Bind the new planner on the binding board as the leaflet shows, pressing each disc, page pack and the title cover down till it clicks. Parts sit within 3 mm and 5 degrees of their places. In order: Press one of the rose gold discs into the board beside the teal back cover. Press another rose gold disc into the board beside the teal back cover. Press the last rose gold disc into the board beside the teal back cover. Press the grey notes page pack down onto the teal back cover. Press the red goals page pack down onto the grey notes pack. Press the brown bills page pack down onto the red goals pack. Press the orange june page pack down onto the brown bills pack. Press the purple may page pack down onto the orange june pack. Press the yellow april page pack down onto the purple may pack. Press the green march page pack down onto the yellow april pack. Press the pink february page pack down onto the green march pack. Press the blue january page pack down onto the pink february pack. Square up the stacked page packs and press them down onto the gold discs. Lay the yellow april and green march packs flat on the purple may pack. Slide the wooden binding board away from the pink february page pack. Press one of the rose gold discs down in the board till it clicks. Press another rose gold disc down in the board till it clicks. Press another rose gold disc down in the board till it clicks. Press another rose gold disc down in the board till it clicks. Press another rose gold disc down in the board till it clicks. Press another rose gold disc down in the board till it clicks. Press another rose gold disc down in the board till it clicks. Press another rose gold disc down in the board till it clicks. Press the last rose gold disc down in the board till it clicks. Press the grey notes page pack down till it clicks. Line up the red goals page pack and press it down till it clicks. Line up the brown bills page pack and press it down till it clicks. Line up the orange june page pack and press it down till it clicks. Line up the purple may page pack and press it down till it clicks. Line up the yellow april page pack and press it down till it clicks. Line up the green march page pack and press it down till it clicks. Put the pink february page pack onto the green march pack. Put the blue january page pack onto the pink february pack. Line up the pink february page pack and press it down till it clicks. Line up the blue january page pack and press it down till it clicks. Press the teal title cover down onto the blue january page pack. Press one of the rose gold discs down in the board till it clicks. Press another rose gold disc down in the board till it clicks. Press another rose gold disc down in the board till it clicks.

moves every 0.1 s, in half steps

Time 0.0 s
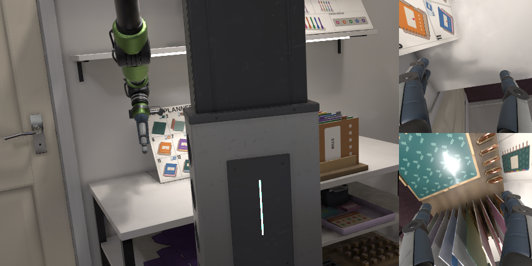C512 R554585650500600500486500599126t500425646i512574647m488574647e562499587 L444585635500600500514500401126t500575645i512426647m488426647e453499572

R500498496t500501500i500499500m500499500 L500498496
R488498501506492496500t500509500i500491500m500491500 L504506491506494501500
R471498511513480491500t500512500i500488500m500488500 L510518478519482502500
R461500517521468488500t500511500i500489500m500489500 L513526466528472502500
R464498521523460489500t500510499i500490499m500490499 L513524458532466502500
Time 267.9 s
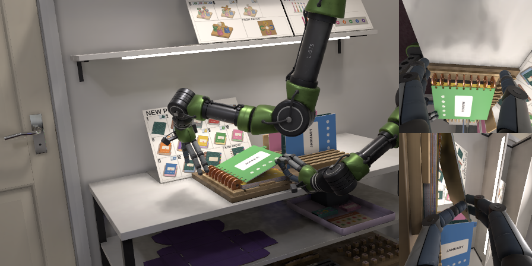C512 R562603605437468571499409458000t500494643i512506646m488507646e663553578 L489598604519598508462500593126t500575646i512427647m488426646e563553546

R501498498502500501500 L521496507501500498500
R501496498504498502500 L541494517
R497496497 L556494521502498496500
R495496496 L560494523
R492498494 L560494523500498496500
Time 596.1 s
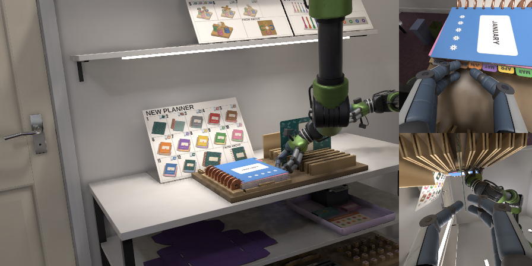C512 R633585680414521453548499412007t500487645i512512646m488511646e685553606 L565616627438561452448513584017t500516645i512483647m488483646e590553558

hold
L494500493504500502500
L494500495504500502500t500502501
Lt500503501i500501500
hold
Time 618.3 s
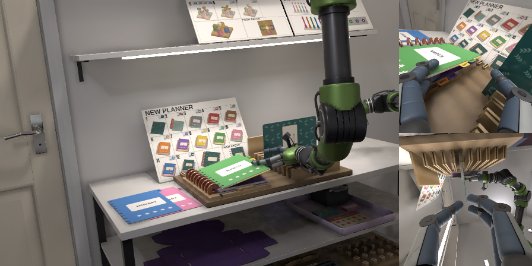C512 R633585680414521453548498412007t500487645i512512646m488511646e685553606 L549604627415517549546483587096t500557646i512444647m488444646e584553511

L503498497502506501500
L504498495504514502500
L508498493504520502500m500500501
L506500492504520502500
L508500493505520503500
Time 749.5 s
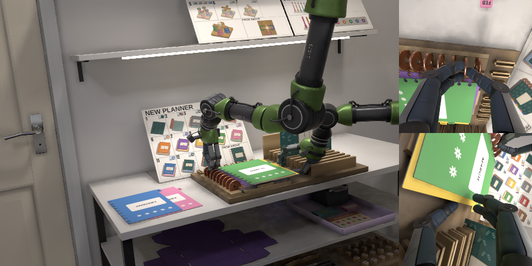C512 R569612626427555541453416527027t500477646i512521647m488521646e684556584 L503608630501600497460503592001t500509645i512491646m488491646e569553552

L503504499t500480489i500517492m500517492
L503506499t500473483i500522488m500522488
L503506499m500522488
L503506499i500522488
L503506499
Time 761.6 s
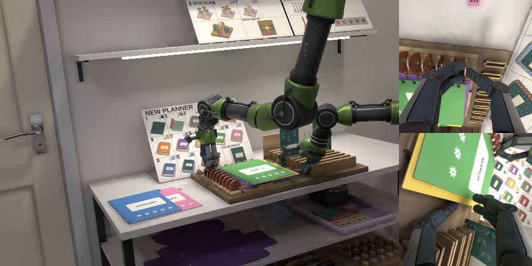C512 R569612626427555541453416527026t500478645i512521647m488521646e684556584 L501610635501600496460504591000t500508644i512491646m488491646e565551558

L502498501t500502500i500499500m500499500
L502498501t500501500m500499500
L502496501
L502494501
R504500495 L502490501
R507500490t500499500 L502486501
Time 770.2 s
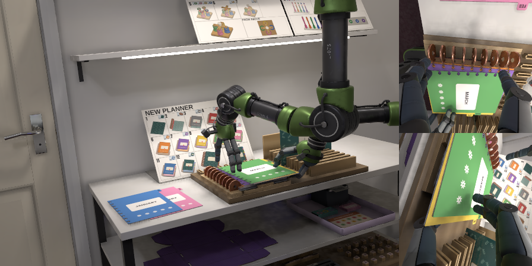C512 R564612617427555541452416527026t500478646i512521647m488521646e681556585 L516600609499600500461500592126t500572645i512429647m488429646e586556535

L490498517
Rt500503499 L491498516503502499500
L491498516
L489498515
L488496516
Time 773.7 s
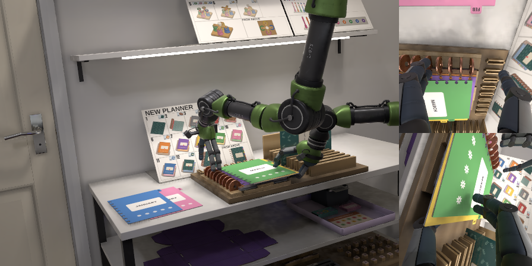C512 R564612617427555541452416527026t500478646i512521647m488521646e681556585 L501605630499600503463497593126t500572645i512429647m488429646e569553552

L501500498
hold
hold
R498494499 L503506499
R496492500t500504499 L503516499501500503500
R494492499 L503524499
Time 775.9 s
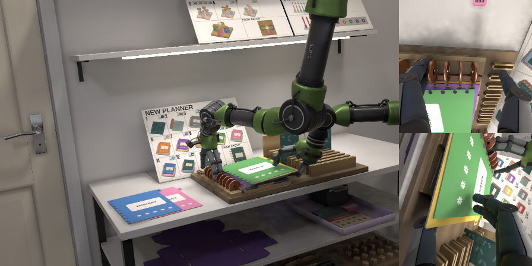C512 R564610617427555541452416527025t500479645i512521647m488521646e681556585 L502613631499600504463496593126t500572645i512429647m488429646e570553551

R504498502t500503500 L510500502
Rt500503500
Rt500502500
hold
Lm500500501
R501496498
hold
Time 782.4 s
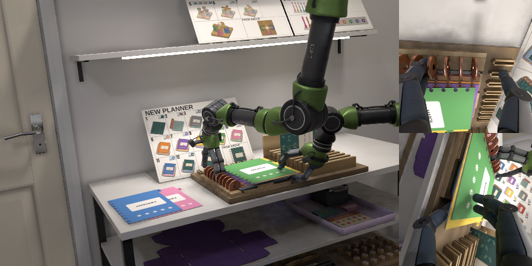C512 R567612610427555541452416527027t500477646i512521647m488521646e684556584 L503612632499600504463496593126t500572645i512429647m488428647e570553551

R501496498
Rt500503499
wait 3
R501500498t500504499
hold
R503502499
Rt500504499
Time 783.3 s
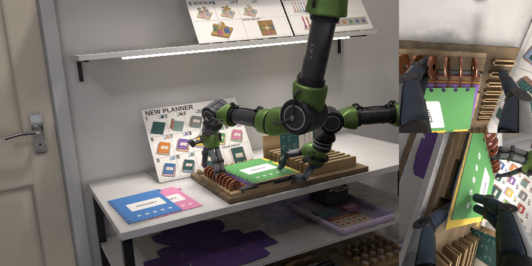C512 R567612610427555541452416527027t500477645i512521647m488521646e685556584 L503612632499600504463496593126t500572645i512429647m488428647e570553551

R503502499t500504499
R503502499t500504499
R503502499
R504502500
R506500501
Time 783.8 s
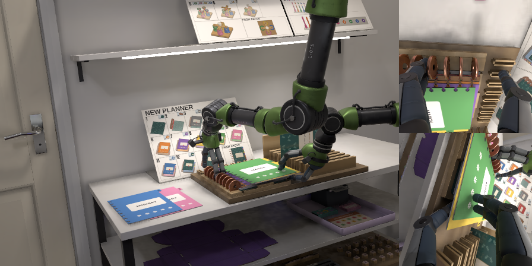C512 R567613610427555541453416527025t500479645i512521647m488521646e685556584 L503612632499600504463496593126t500572645i512429647m488428647e570553551

R508500502t500502500
R510498502t500501500
hold
Rt500499500
Rt500498500
hold
Rt500498500
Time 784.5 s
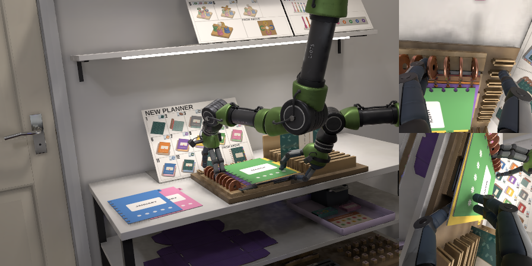C512 R568613611427555541453416527026t500478645i512521647m488521646e686556584 L503612632499600504463496593126t500572645i512429647m488428647e570553551

hold
R506498496
R512498492
R520496485
R525494479
R528492467
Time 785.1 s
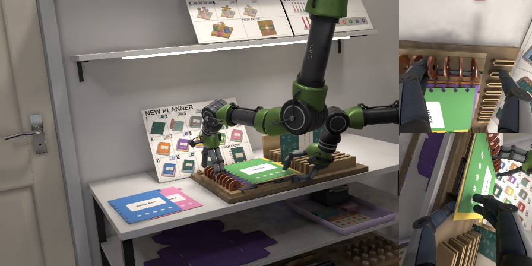C512 R571612608427555541452416527026t500478645i512521647m488521646e689556584 L503612632499600504463496593126t500572645i512429647m488428647e570553551

R527488460499500497500
R517478464494500489500
R502466472488500479500
R479456488483500470500
R466454502482500467500
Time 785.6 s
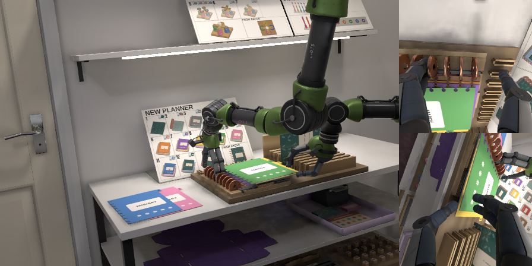C512 R572607602434566537443425532026t500478645i512521647m488521646e687556584 L504612632499600504463496593126t500572645i512429647m488428647e570553551

R454464514486500474500
R450476523490500482500
R450490528 L503496499
R454496527 L504496500
R467502520
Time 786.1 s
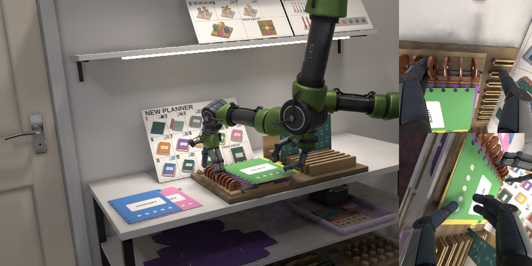C512 R562603607442574533435433536026t500478645i512521647m488521646e670555586 L503612632499600504463496593126t500572645i512429647m488428647e571553551

R479506512 L504498500
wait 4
Lm500501500
hold
hold
R504498500
hold
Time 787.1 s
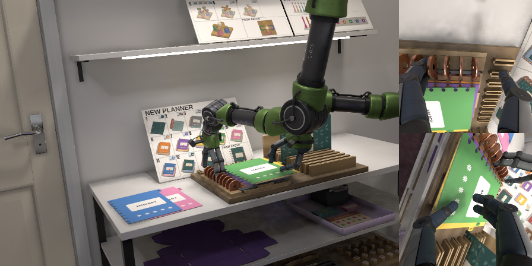C512 R560604608442574533435433536026t500478645i512521647m488521646e667554586 L504612632499600504463496593126t500572645i512429647m488429647e571553551

hold
hold
R500504500
R500508500 L503500499
R502512501 L503502499
R503512499 L503504499
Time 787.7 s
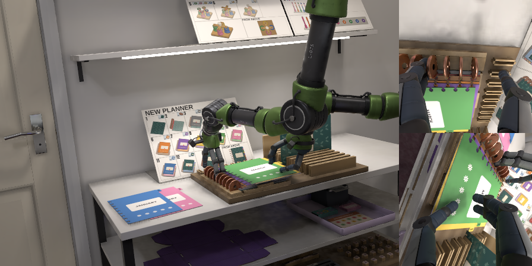C512 R560605609442574533435433536026t500478645i512521647m488521646e667554586 L504613632499600504463496593126t500572645i512429647m488429647e571553551

R503510499 L503506499502500501500
R500508500 L503508499505500504500
R500508500t500499501 L503510497506498505500
R500508500 L503514497506498505500
Rt500496502
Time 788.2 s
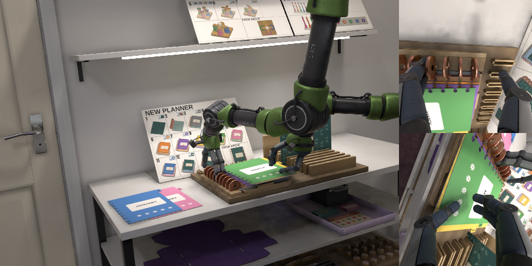C512 R560607608442574533435433536023t500481644i512521647m488521646e667554586 L503613632497600506463494593126t500572645i512429646m488427646e571554550

R499506502 L505514498505500503500
Rt500493502 Lm500503501
Rt500493503
Rt500492503 Lm500504502
Rt500491503 Lm500505502
Li500501501
Rt500490502
R500504500 L503508497502500501500m500506503
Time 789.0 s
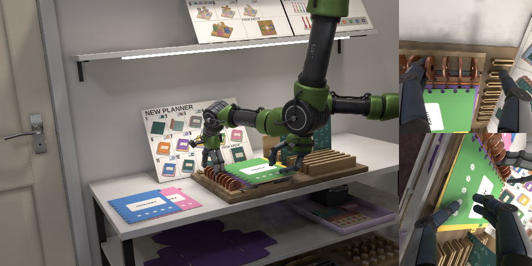C512 R560607608442574533435433536024t500481645i512521647m488521646e667554586 L503613632497600506463493593126t500572645i512428647m488427645e571554550

R502502501t500490503 L503504497498500499500i500502501
R502500501t500490503 L503500497498498499500m500506503
R503498499t500490503 L503498499498498499500
R503492499 L503494499
R505488498 L501492498
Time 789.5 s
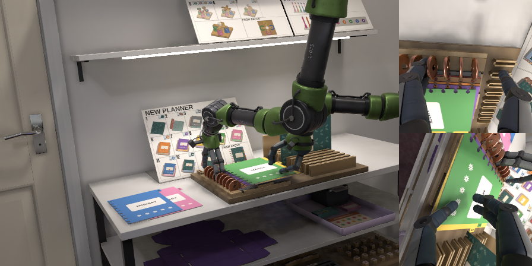C512 R560606609442574533435433536027t500477646i512521647m488521646e667554586 L504613632499600503463497593126t500572645i512429647m488430647e570553551

R504488500t500492501 L501492498502500501500i500500499m500504501
hold
Rt500497499 Lm500501500
Rt500500499 Li500499500
R503500499t500502499 Lm500500499
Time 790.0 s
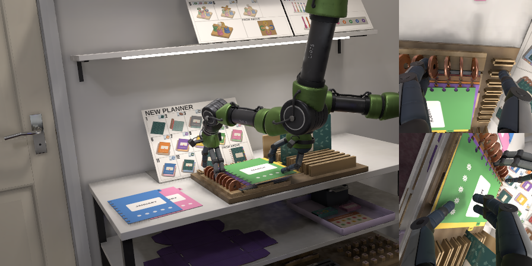C512 R560604609442574533435433536033t500471647i512521647m488521646e667554586 L503612631499600504463496593125t500572645i512429646m488431648e571553551

Rt500503499 Lm500499499
Rt500505499
R503506499t500505499 L504502500m500499500
R503514499 L506506501m500498500
R501516498t500502500 L506512501502500501500
R500512500 L505514498504500502500
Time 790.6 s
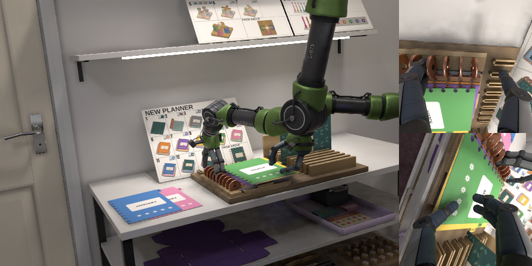C512 R560606609442574533435433536025t500479645i512521647m488521646e667554586 L504613632499600504463496593126t500572645i512428647m488428647e571553551

R500510500 L503518497
R499510502 L504522495505500503500
R497512501501500503500 L504526495
Rt500495502 L505530494506498505500
R497510501t500493502
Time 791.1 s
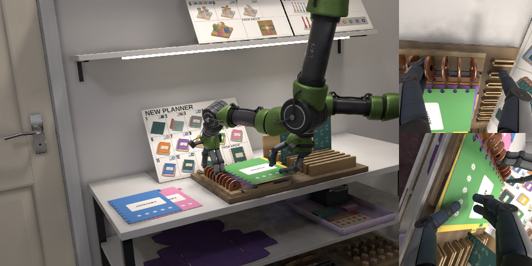C512 R560607608441574533436432536021t500483644i512521647m488521646e667554586 L503613632498600505463495593126t500572645i512427646m488426645e570553551

Rt500492503 Li500503501m500503501
Rt500491503 Lm500504502
Rt500490503 Lm500504502
Rt500489503 L508528493i500503501m500505502
Rt500488504 Li500504501
Rt500487504 L508528493509502504500m500505503
Rt500487504 Lm500506503
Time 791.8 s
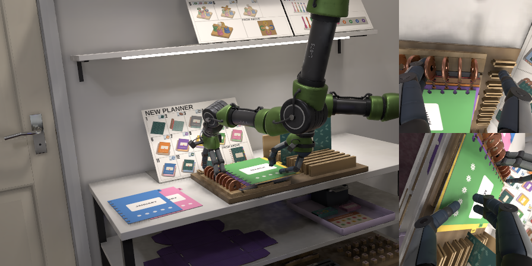C512 R560607608441573533436432536023t500481645i512521647m488521646e667554586 L503614632498600503463496593126t500572645i512429646m488427645e570553552

Rt500487503
Rt500486503 Lm500506503
R499510502
R499508502t500485503 L507520494507500503500
R500504500498500499500 L506512496505500503500i500502501
R502502501t500485503 L505506498505500503500m500506503
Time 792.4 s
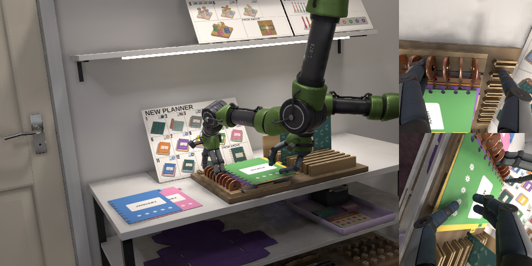C512 R560606609441574533436432536025t500479645i512521647m488521646e667554586 L504614632499600502463498593126t500572645i512430647m488429647e570553552

R503500499499500497500t500485503 L505500498504500502500
R504498500 L503496497
R505494498t500486503 L503492499i500501501
R505488498 L501492498504500502500i500499500
R506486496t500490502 L501492498
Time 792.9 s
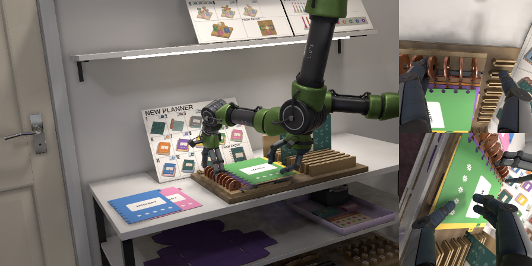C512 R560604609442574533435433536033t500471648i512521647m488521646e667554586 L503612631500600503463497593125t500572645i512430647m488431648e570553551

R505490498t500493501 Lm500503501
Rt500497500
Rt500500499 Lm500501500
Rt500503499 Lm500500499
Rt500504499 L502498501
Rt500506499 Lm500499499
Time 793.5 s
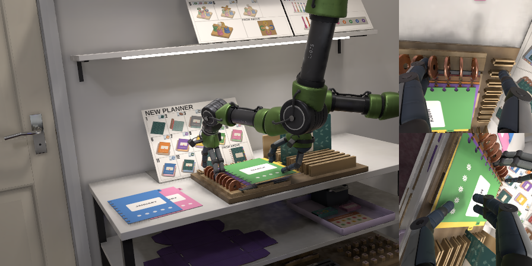C512 R560604609442574533435433537034t500470647i512521647m488521646e667554586 L503612631499600504463496593125t500572645i512429647m488431647e570553551

R503498499t500507499 Lm500499500
R505500498 Lm500499500
R511504496 L499500497m500499500
R511508494t500502499
R509510495 L499502497m500499499
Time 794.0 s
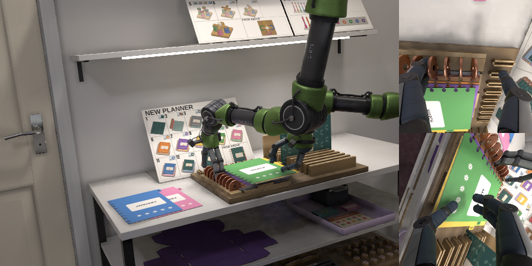C512 R561604608442574533435433537027t500477646i512521647m488521646e668554586 L503612631499600504463496593126t500572645i512429647m488430647e570553551

R505512498 L503502499
R503512499 L503504499m500499500
R502510501 L503506499501500503500
R500508500 L503510497
R500508500t500499501 L503514497503500503500
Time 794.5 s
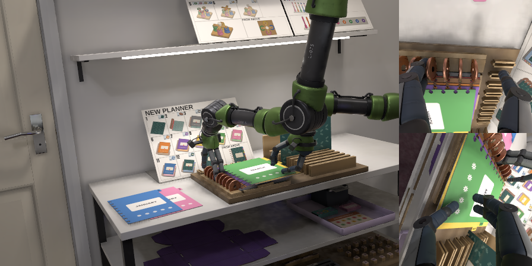C512 R561606608442574533435433536025t500479645i512521647m488521646e668554586 L503613631498600504463496593126t500572645i512429647m488428647e570553551

R500510500501500503500t500498501 L504518495504500502500
R499510502t500497501 L504522495505500503500m500501500
R499510502 L504526495505500503500
R499510502t500494502 L505526494m500503501
L505526494i500501500
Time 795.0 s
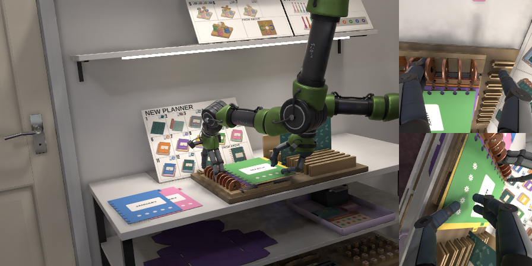C512 R561607608441574533436432536022t500482644i512521647m488521646e668554586 L503614632498600504463496593126t500572645i512427646m488426645e570553551

Rt500492502 L505526494507500503500m500504502
Rt500491503 Lm500504502
Rt500490503 Li500502501m500505503
Lm500506503
Rt500489503
Rt500488503 Li500503501m500507503
hold
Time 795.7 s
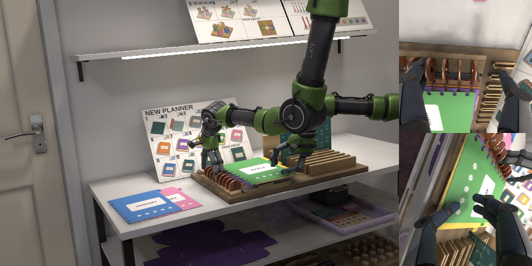C512 R561607608441574533436432536023t500481644i512521647m488521646e668554586 L503614632499600503463497593126t500572645i512428646m488426645e569553552

Rt500487503 Lm500507504
Lm500508504
R499506502 L505520494
R500504500t500487504 L505514494507502503500i500503501m500508503
R500500500t500486504 L504508495505502503500m500508503
R503500499499500497500 L503502497504502502500m500508503
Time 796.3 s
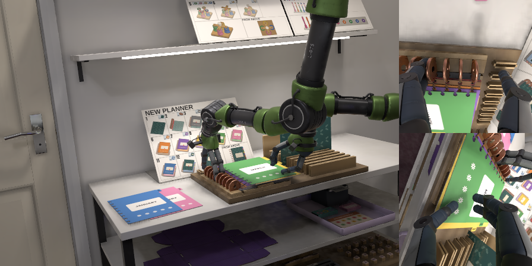C512 R561606608441573533436432536027t500477646i512521647m488521646e668554586 L503613631500600502463498593126t500572645i512430647m488429647e569553552

R503498499 L503498499504500502500
R503494499 L503494499504500502500
R505488498 L501492498i500499500m500506502
R508482497t500491501 L502490501
R514480493t500494500 L502490501
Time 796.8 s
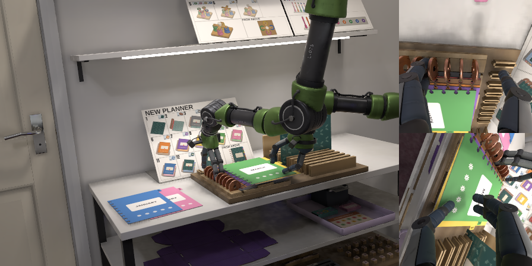C512 R561604608442574533435433536034t500470648i512521647m488521646e668555586 L503613631500600503463497593125t500572645i512429647m488432648e570553551

R524486487t500498499 Li500499500m500503500
R534494478501500503500t500503499 Lm500502500
R548500472503500503500t500508498
R554512470508500512500t500508498 Lm500501500
R556526473512500521500t500506499 L503498499m500501500
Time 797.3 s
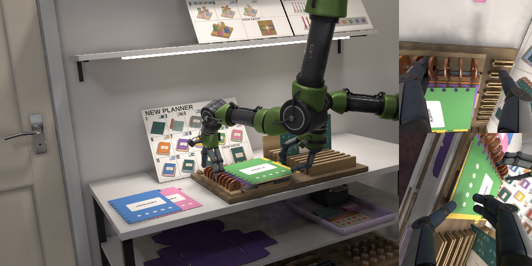C512 R569604603439571535438430535029t500475646i512521647m488521646e677556585 L503612631499600504463496593126t500572645i512428647m488431648e570553551

R547542484515500529500 Lm500500499
R533548500518500533500
R513544519515498529500 Lm500499500
R495530535 Lm500499500
R482516540 Lm500498500
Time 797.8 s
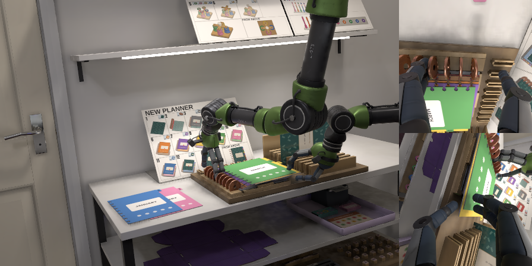C512 R573612606427555541452416527027t500477646i512521647m488521646e691556584 L503612631499600504463496593126t500572645i512428647m488430647e570553551

R475506535501500503500
R478502525
R484502517
R490500508
hold
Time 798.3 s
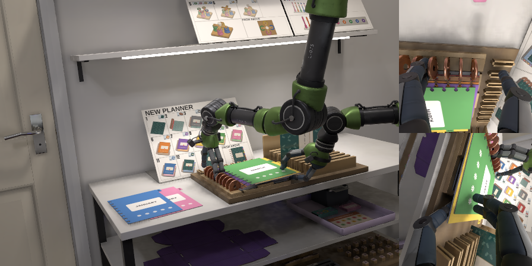C512 R569612611427554541453416526027t500477646i512521647m488521646e687556584 L503612631499600504463496593126t500572645i512428647m488429647e570553551

hold
hold
R499500497
R497500497
R494500495
R493500497
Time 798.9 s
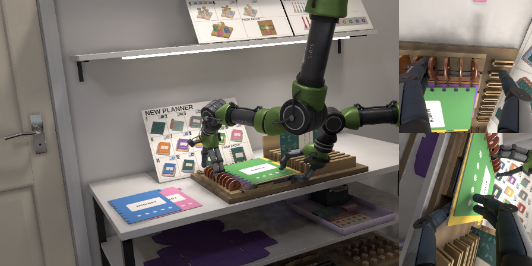C512 R568613610427554541452416526027t500477646i512521647m488521646e686556584 L503612631499600504463496593126t500572645i512428647m488429647e570553551

R495498497
R496496498
R499494497
R499494497t500502499
hold
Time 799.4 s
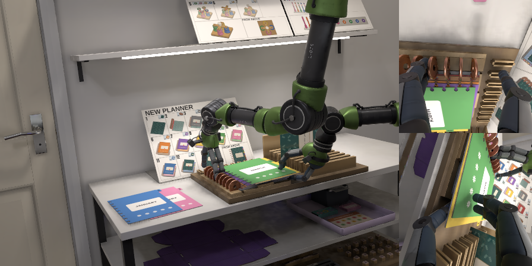C512 R567612610427554541452416526027t500477646i512521647m488521646e685556584 L503612631499600504463496593126t500572645i512428647m488429647e570553551

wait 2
R501500498
R501502498t500502500 L504498500
R503502499
R504502500 L506500501
R509502504
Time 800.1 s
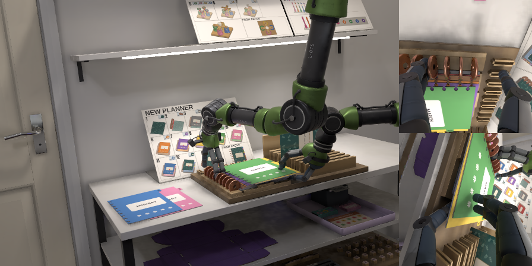C512 R567612610427554541452416526027t500477646i512521647m488521646e685556584 L503612632499600504463496593126t500572645i512428647m488429647e570553551

R510500511t500502499
R505500522
R497498530t500501500
R489500533t500499500
R487498529t500499501
